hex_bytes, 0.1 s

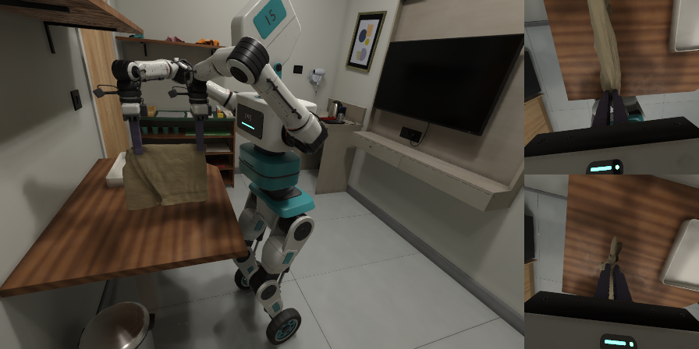R -414 313 812, 1 100 0, -37 1 93, 8. L -217 313 889, 0 100 0, -36 0 93, 7. Base. Camera 611, 3 42 91, 100 -7 0

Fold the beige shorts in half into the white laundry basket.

800800800800800800F60800800800800800800F73800800800
